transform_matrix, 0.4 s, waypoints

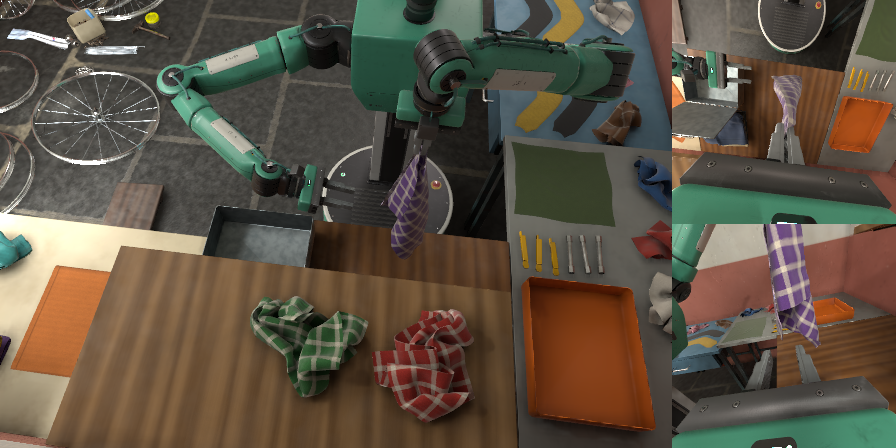R 487 -122 270, 0 97 -23, 100 0 -1, 35. L 532 17 561, 0 0 -100, 3 100 0, 2. Base. Camera 1091 -61 1277, -46 -7 -88, -14 99 -1
right matrix: 0.006 1.000 0.001 0.487 0.233 -0.002 0.973 -0.122 0.973 -0.006 -0.233 0.270; gripper: 0.035
left matrix: -0.999 0.033 0.001 0.532 0.033 0.999 -0.005 0.017 -0.002 -0.005 -1.000 0.561; gripper: 0.002
base: 0.000 0.000 0.000

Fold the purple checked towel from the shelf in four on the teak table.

right matrix: 0.006 1.000 0.001 0.487 0.233 -0.002 0.973 -0.122 0.973 -0.006 -0.233 0.269
left matrix: -0.999 0.034 0.001 0.531 0.034 0.999 -0.005 0.017 -0.001 -0.005 -1.000 0.560
